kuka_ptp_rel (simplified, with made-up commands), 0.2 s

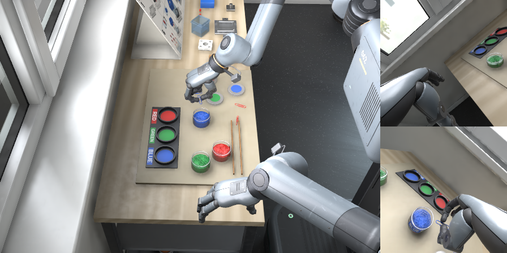R joints 82 86 -114 128 27 -41 91, 528 -232 824, 0 0 -100, 100 6 0, 0, tips 17 33 108, 25 54 109, 6 44 64, -13 42 57. L joints 53 98 -55 129 -114 53 -127, 470 219 911, 1 0 -100, -100 9 -1, 96, tips 17 13 122, 29 -106 123, 6 -107 125, -18 -107 121. Torso joints 589. Camera 565 736 1818, -1 -65 -76, -100 1 0

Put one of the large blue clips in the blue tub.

R: PTP_REL {A1 0.44, A2 -3.15, A3 0.16, A4 -0.73, A5 0.39, A6 3.76, A7 -6.25}
R: GRIP(0.4)
R: SET_middle({middle_x 0.0, middle_y 1.0, middle_z -0.5})
R: SET_ring({ring_x -0.2, ring_y 1.2, ring_z -1.5})
L: PTP_REL {A1 0.04, A2 -0.08, A3 0.01, A4 -0.03, A5 0.00, A6 0.08, A7 0.00}
